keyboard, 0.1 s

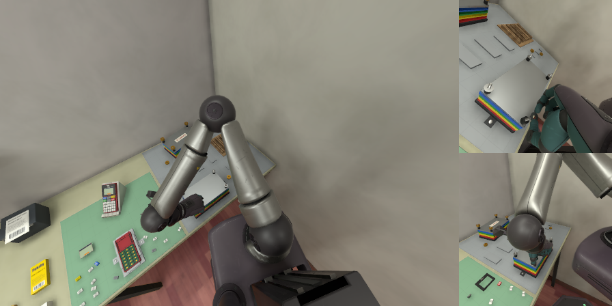R -150 680 212, 0 100 -1, 69 1 73, 5, tips 17 32 107, 19 60 107, 6 44 67, -10 41 60, -21 40 54. Base. Camera 1638, 0 80 61, 100 0 0

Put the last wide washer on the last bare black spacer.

> a1 f1 x3
